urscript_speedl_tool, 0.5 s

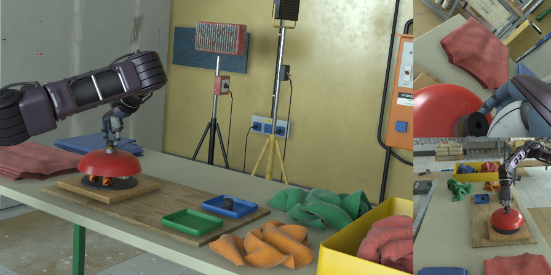R -249 350 1551, 1 100 -1, -72 1 69, 14, tips 12 21 104, 13 58 105, 6 37 58, -8 34 52, -17 33 47. Base. Camera 505, 2 20 98, 100 -7 0

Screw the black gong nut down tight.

speedl(in_tool([0.001, 0.002, 0.001, -0.01, 0.00, 1.11]), a=5)
rq_move(255)
set_thumb([0.000, 0.000, 0.000])
set_index([0.000, 0.000, 0.000])
set_middle([0.000, 0.000, -0.006])
set_ring([0.000, 0.000, -0.005])
set_little([-0.001, 0.000, -0.004])
set_base([0.000, 0.000, 0.000])
